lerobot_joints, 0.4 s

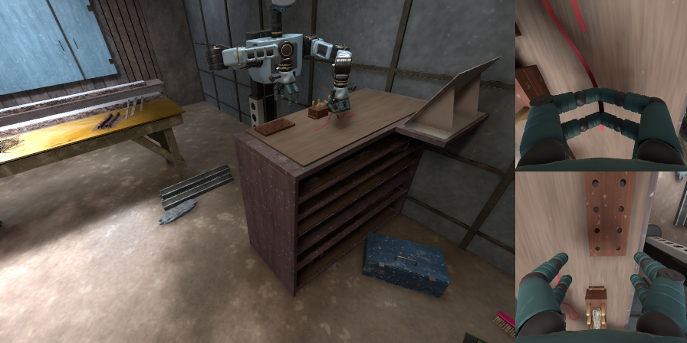R joints 108 62 -98 122 -78 93 60, 399 -216 1028, 0 0 -100, -100 0 0, 89, tips 18 -53 131, 19 53 131, -19 53 131, -19 -53 131. L joints 84 -3 -81 49 -101 93 41, 557 -24 946, 0 0 -100, 99 -17 0, 0, tips 19 3 110, 19 -6 110, -19 -5 109, -19 5 109. Torso joints 697. Base. Camera 1291 -927 1403, -71 41 -57, 54 83 -8
{"right_j1.pos": 108.3, "right_j2.pos": 61.5, "right_j3.pos": -97.7, "right_j4.pos": 121.7, "right_j5.pos": -78.3, "right_j6.pos": 92.6, "right_j7.pos": 59.7, "right_grip.pos": 80, "right_thumb_x.pos": 18.4, "right_thumb_y.pos": -52.8, "right_thumb_z.pos": 131.3, "right_index_x.pos": 18.6, "right_index_y.pos": 52.8, "right_index_z.pos": 131.4, "right_middle_x.pos": -18.6, "right_middle_y.pos": 52.8, "right_middle_z.pos": 131.4, "right_ring_x.pos": -18.6, "right_ring_y.pos": -52.8, "right_ring_z.pos": 131.0, "left_j1.pos": 83.5, "left_j2.pos": -2.6, "left_j3.pos": -80.9, "left_j4.pos": 49.2, "left_j5.pos": -101.1, "left_j6.pos": 92.6, "left_j7.pos": 41.2, "left_grip.pos": 0, "left_thumb_x.pos": 18.6, "left_thumb_y.pos": 2.9, "left_thumb_z.pos": 109.5, "left_index_x.pos": 18.6, "left_index_y.pos": -6.0, "left_index_z.pos": 110.0, "left_middle_x.pos": -18.6, "left_middle_y.pos": -5.1, "left_middle_z.pos": 109.4, "left_ring_x.pos": -18.6, "left_ring_y.pos": 4.9, "left_ring_z.pos": 109.4, "t1.pos": 696.5, "forward.pos": 0.0, "left.pos": 0.0, "turn_left.pos": 0.0}

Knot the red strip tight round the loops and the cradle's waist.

{"right_j1.pos": 108.3, "right_j2.pos": 61.5, "right_j3.pos": -97.7, "right_j4.pos": 121.7, "right_j5.pos": -78.3, "right_j6.pos": 92.6, "right_j7.pos": 59.7, "right_grip.pos": 80, "right_thumb_x.pos": 18.4, "right_thumb_y.pos": -52.6, "right_thumb_z.pos": 131.3, "right_index_x.pos": 18.6, "right_index_y.pos": 52.6, "right_index_z.pos": 131.2, "right_middle_x.pos": -18.6, "right_middle_y.pos": 53.2, "right_middle_z.pos": 131.4, "right_ring_x.pos": -18.6, "right_ring_y.pos": -53.3, "right_ring_z.pos": 131.4, "left_j1.pos": 84.2, "left_j2.pos": -1.0, "left_j3.pos": -80.7, "left_j4.pos": 52.0, "left_j5.pos": -101.2, "left_j6.pos": 93.0, "left_j7.pos": 41.4, "left_grip.pos": 0, "left_thumb_x.pos": 18.6, "left_thumb_y.pos": -11.5, "left_thumb_z.pos": 95.8, "left_index_x.pos": 18.6, "left_index_y.pos": 14.5, "left_index_z.pos": 88.4, "left_middle_x.pos": -18.6, "left_middle_y.pos": 14.6, "left_middle_z.pos": 88.3, "left_ring_x.pos": -18.6, "left_ring_y.pos": -14.8, "left_ring_z.pos": 88.3, "t1.pos": 696.6, "forward.pos": 0.0, "left.pos": 0.1, "turn_left.pos": 0.0}
